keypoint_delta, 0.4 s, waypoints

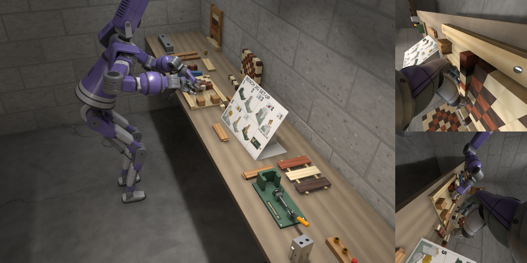R -27 941 1660, 74 62 26, -34 0 94, 44, tips 15 17 125, 24 76 125, 6 76 125, -10 40 66. L 15 1086 1995, 71 58 41, -30 -28 91, 44, tips 15 -18 125, 24 -77 125, 7 -76 126, -10 -40 65. Base. Camera 1966, 0 59 81, 100 0 0

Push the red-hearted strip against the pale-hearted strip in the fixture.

R500500500502500495499500504t500500500i500499500m500500500r500500499 L496500514500502496498499504t500500500i500502500m500500500r500500500 B500500500
